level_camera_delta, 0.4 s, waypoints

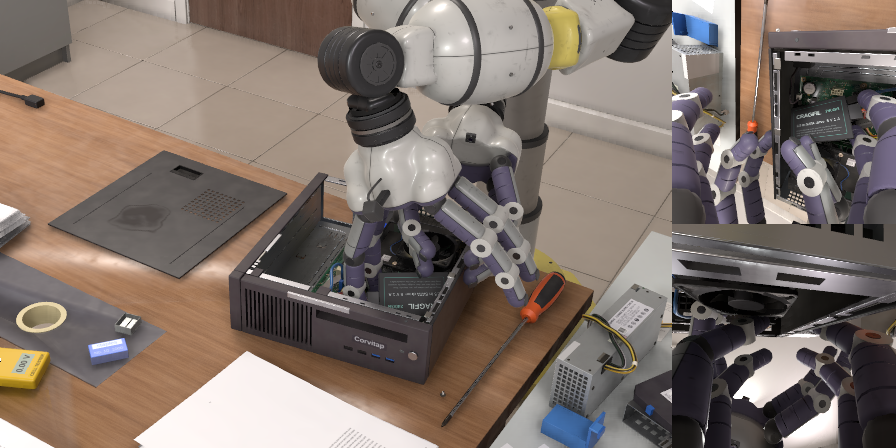R 176 823 1171, -20 50 -84, 98 4 -21, 41, tips 30 -32 234, 29 34 235, -29 32 234, -29 -32 234. L 163 844 1134, 36 92 -14, -85 38 36, 202, tips 30 118 234, 29 -115 234, -29 -116 234, -29 115 235. Camera 930, 1 55 84, 100 -2 0

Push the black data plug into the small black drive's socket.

R493504499500501501485t501496501i500488497m500501500r500500500 L517515497498500487489t498469507m500501500r500501499
